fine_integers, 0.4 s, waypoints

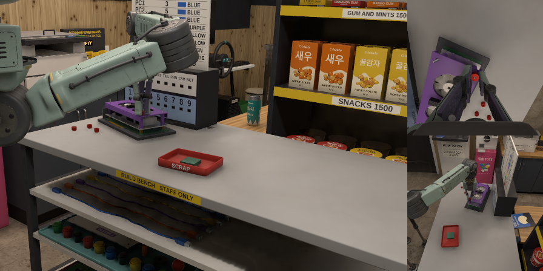R 685 155 91, 0 0 -100, -96 -29 0, 13. Base. Camera -123 -876 400, 69 66 -29, 70 -72 4
68512,15535,9079,25180,-18760,26,1264,0,0,0

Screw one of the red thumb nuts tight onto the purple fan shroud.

68517,15558,9083,20610,-23716,-12,2764,4,4,0
